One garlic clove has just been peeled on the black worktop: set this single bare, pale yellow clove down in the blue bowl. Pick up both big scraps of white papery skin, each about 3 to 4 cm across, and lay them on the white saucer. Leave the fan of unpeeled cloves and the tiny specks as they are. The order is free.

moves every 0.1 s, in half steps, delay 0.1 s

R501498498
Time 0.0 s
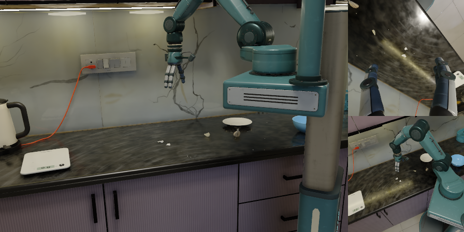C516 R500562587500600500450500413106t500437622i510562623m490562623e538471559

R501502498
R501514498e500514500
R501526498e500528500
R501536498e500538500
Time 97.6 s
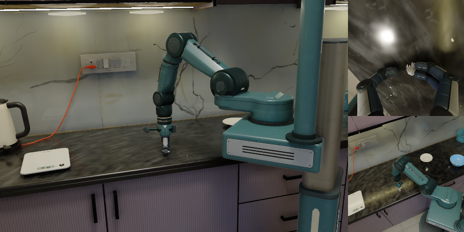C516 R487631568500600495498505600029t500478608i510522609m490521609e506522554

R503498442
R502498446500506500500
R503500454500514500500
R499500465499526502500
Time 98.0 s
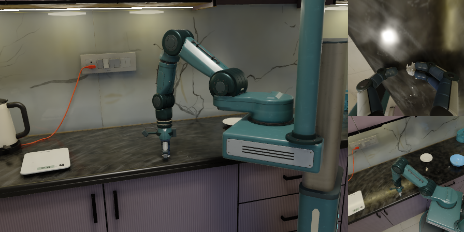C516 R487631555500600495500505600029t500478608i510522609m490522609e503520547

R497498473499538502500
R497498479498544499500
R493500481500546500500
R492500479500546500500
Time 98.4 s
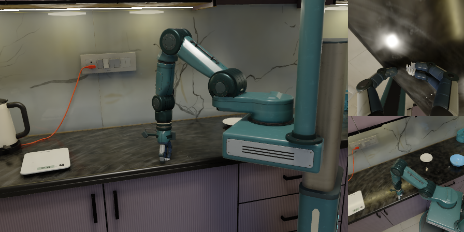C516 R487631549499600495526505596029t500478608i510522609m490522609e501519542

R492498479500544500500
R489498482499544502500
R486500482499544502500
R485500487500546500500
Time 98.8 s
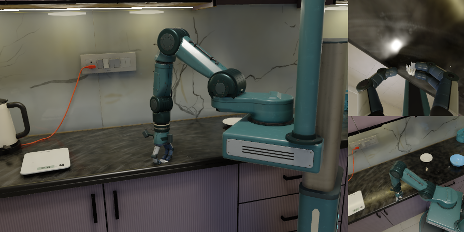C516 R484631544497600496557505582029t500478608i510522609m490522609e499519538

R483498485500544500500
R482498487500544500500
R482498490500544500500
R481500491500546500500
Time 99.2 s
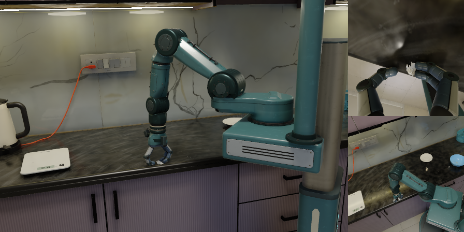C516 R479631541496600497584505554029t500478608i510522609m490522609e497519534

R478500494500544500500
R471498493500538500500
R466498494502530501500
R463500491502516501500
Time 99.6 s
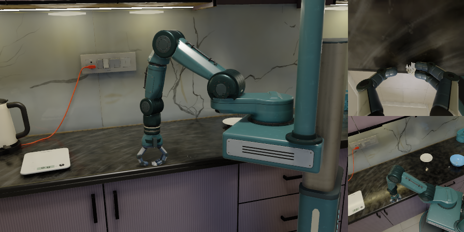C516 R474631539495600498596505529029t500478608i510522609m490522609e495521531

R463498491
R471498493
R480500496
R491498498
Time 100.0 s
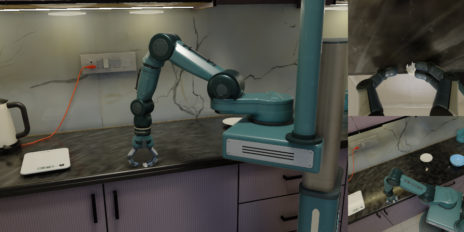C516 R466631537495600499597505522030t500478608i510522609m490522609e493523528

hold
hold
hold
R504488501499494502500t500493500i500507500m500507500
R506478502499482502500
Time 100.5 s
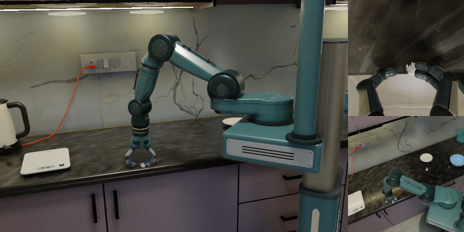C516 R464631537495600499597505522030t500478608i510522609m490522609e492523527

R506480502500450500500t500494501
R504490501500420500500t500498500i500502500m500502500
R502496501500408500500
R503496503500406500500
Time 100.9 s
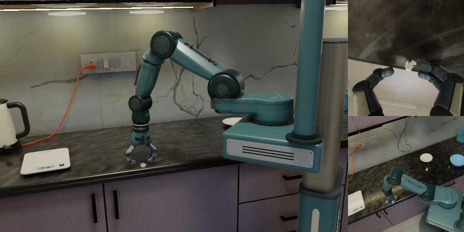C516 R465628537495600497583505555043t500471608i510528609m490528609e494521528

R504496501500406500500
R503496500500404500500
R503496500500404500500
R502496501500406500500
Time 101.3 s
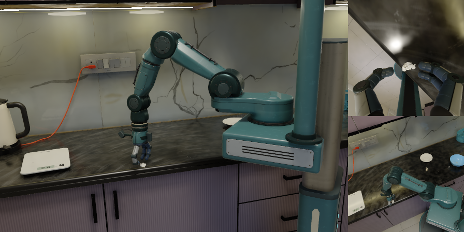C516 R465627537499600495526505596042t500471608i510528609m490528609e494521530

R503496503500406500500
R504498501500406500500
R503498500500406500500
R502496501500406500500
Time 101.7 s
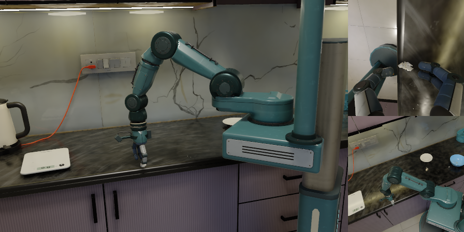C516 R465627537502600496456505590042t500471608i510528609m490528609e494521531

R504496501498406499500
R504496501498406499500
R503496500499406502500
R503496500499406502500
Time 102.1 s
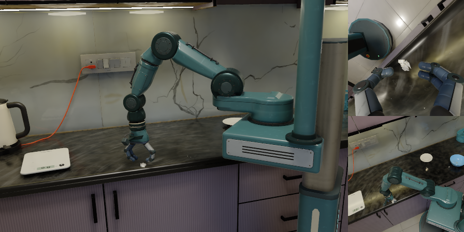C516 R465626537505600498408506538042t500471608i510528609m490528609e494522530

R504496501500406500500
R503496503500406500500
R503498500500406500500
R503498500500404500500
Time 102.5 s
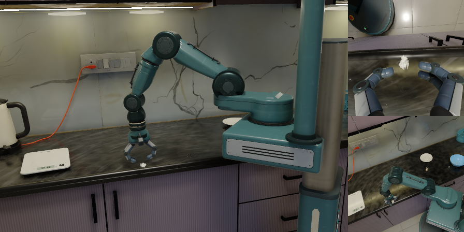C516 R465626538505600502406505467042t500471608i510528609m490528609e495521530

R504496501500404500500
R504496501500406500500
R504496501500406500500
R504496501500406500500
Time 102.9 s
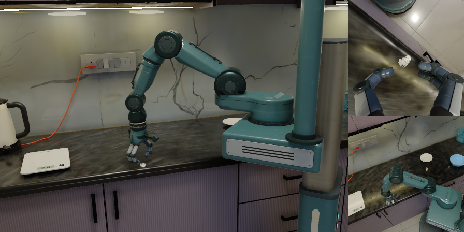C516 R466625538503600505451505413042t500471608i510528609m490528609e496521530

R504496501500408500500
R504496501500416500500
R503496503500448500500
R502498501499482502500
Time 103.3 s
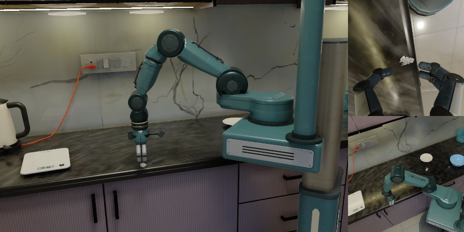C516 R466625538499600505518506402042t500471608i510528609m490528609e498520531

hold
R503498500
R503500500t500497500i500503500m500503500
R504516498
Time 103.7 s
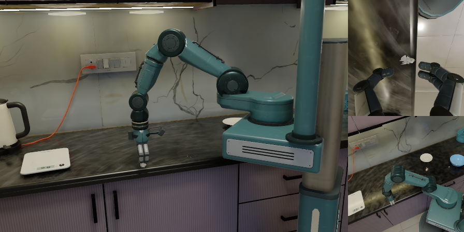C516 R466625538498600505526505403042t500471608i510528609m490528609e498519531

R503530497503500500500t500499500i500501500m500501500
R501528498
R501520498502500501500t500503500i500497500m500497500
R503510500503500503500t500503500i500499500m500499500
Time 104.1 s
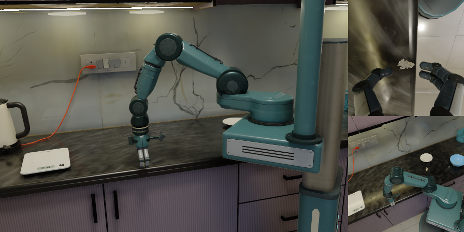C516 R466630537499600506526506404046t500469608i510530609m490530609e496523530

R503504500504500501500i500498500m500498500
R504500495i500499500m500499500
R504500493t500499500i500500501m500500501
R504498495t500501500i500499500m500499500
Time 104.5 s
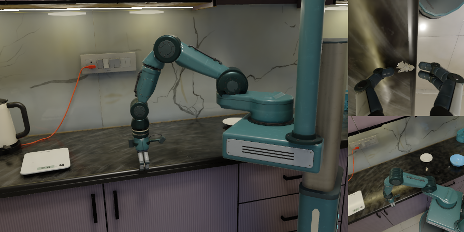C516 R466631537498600508525508404042t500472608i510528609m490528609e495524529

hold
Rt500500501
Rt500503500i500496500m500496500
Rt500504500i500495500m500495500
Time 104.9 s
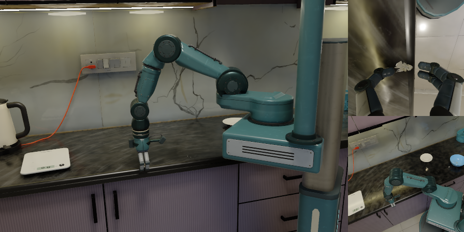C516 R466631536498600508525508404041t500472608i510527609m490527609e495524529

Rt500504500i500495500m500495500
Rt500503500i500495500m500495500
Rt500502500i500495500m500495500
Rt500502500i500495500m500495500
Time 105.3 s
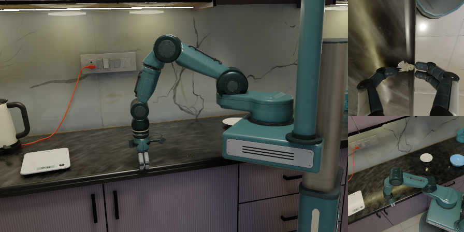C516 R466631536498600508525508404030t500477608i510521609m490521609e495524529

Rt500503500i500495500m500495500
Rt500503500i500495500m500495500
Rt500504500i500495500m500495500
Rt500504500i500495500m500495500
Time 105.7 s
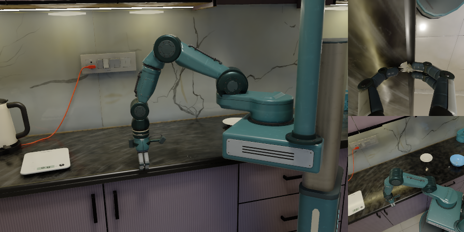C516 R466631536498600508525508404022t500480608i510516609m490516609e495524529

Rt500502500i500495500m500495500
Rt500499500i500495500m500495500
Rt500499499i500494499m500494499
Ri500494499m500499499
Ri500494499
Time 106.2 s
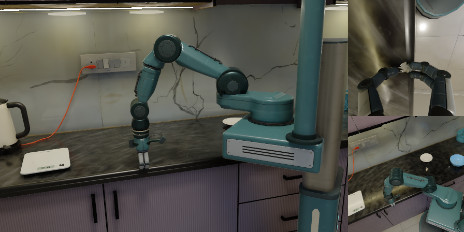C516 R466631536498600508525508404019t500479609i510512610m490512610e495524529

Rt500504499i500498499m500498499
hold
hold
R503500503496500499500
